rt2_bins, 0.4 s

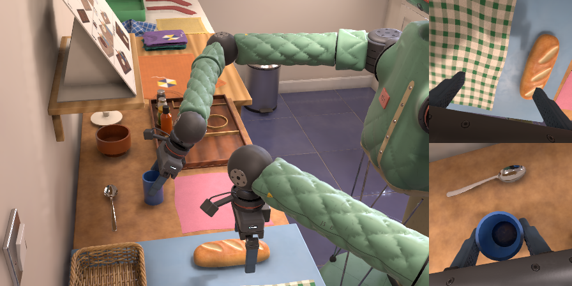R 859 60 59, 53 3 -85, 5 -100 0, 60. L 668 429 162, 0 0 -100, 0 -100 0, 110. Base. Camera 850 1158 915, -13 -83 -55, -99 14 2

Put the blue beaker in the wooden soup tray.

0 128 127 131 128 128 128 135 128 128 128 128 128 128 0 128 128 128
